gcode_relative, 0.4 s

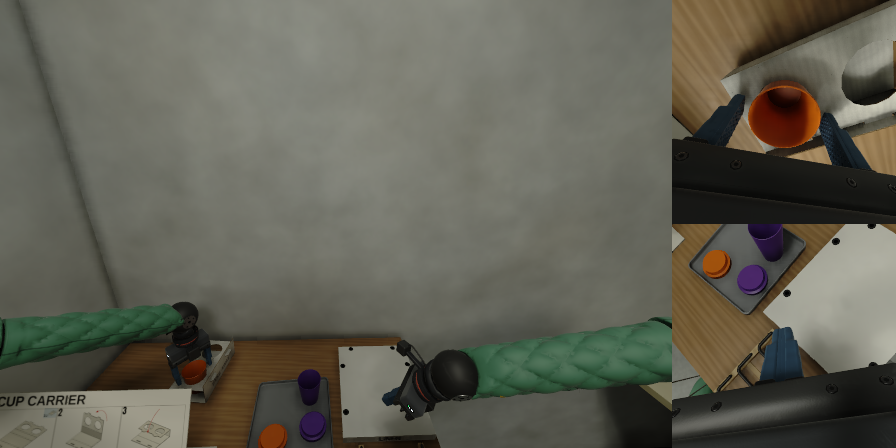R 586 -215 957, 42 45 -79, 73 -68 0, 0. L 847 338 854, 0 0 -100, 66 -75 0, 84. Base. Camera 156 -15 1567, 94 -15 -32, -16 -99 0

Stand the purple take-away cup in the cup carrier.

T1 G91 G1 X0.0 Y0.0 Z0.0 A0.0 B0.0 C0.0 S0.4
T2 G91 G1 X0.0 Y0.3 Z5.9
